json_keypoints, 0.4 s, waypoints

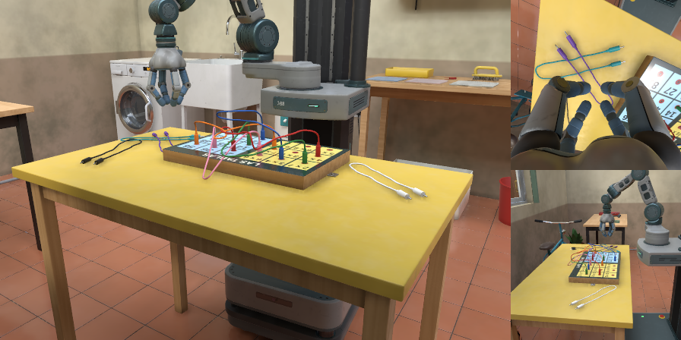R 354 -314 138, 0 1 -100, 50 87 1, 31, tips 0 -25 157, 25 0 157, 0 25 157, -25 0 157. Base. Camera 1447 556 349, -84 -44 -31, -46 89 -1
{"arm": {"points": [354.6, -315.1, 257.9, 341.6, -336.3, 137.8, 366.9, -292.1, 138.1], "thumb": [0.0, -25.3, 157.3], "index": [25.0, 0.0, 157.4], "middle": [0.0, 24.6, 157.0], "ring": [-25.2, 0.0, 157.2]}, "base": [0.0, 0.0, 0.000]}

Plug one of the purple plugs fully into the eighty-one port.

{"arm": {"points": [339.5, -407.3, 178.3, 329.6, -430.6, 58.2, 349.1, -383.1, 58.4], "thumb": [0.0, -24.7, 157.4], "index": [24.5, 0.0, 157.0], "middle": [0.0, 24.2, 156.6], "ring": [-25.3, 0.0, 157.2]}, "base": [-0.1, 0.0, 0.000]}
